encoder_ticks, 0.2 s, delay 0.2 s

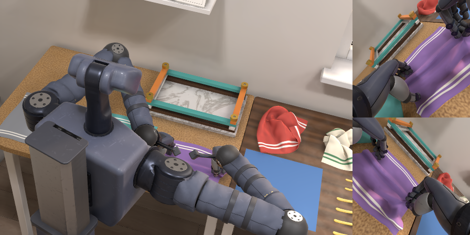R joints 71 84 -86 143 -129 52 -138, 382 -230 809, 2 1 -100, 88 47 2, 0, tips 14 33 123, 22 46 124, 3 44 124, -13 47 121, -27 49 109. L joints 94 0 -108 128 54 -99 133, 337 -49 795, 2 0 -100, -100 -4 -2, 64, tips 15 -7 124, 21 -86 126, 4 -86 126, -13 -86 121, -27 -88 109. Torso joints 562. Base. Camera -729 -630 2144, 65 33 -69, 52 -85 8
2855,3000,1068,3678,584,2638,483,0,14,33,123,22,46,124,3,44,124,-13,47,121,-27,49,109,3119,2044,819,3504,2664,918,3560,64,15,-7,124,21,-86,126,4,-86,126,-13,-86,121,-27,-88,109,562,0,0,2048

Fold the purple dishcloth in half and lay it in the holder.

2856,2999,1068,3677,586,2639,482,0,18,56,114,19,32,117,5,39,121,-13,47,121,-27,49,109,3116,2042,813,3503,2658,918,3563,42,15,-8,125,21,-72,126,4,-67,126,-13,-72,121,-27,-74,109,562,0,0,2048
